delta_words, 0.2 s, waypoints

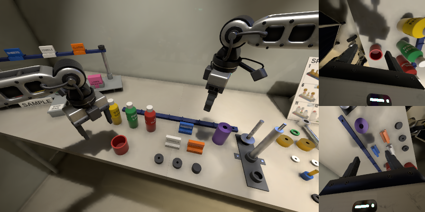R 178 278 336, -1 100 1, -53 1 -85, 74. L -216 358 282, 0 100 0, 64 0 77, 80. Base. Head 0 42. Camera 485, 0 67 74, 100 0 0

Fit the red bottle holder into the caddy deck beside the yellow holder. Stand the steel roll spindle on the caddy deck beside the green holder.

R right 28 up 7 near 5 ccw 9 close 3 L right 8 down 6 near 2 cw 2
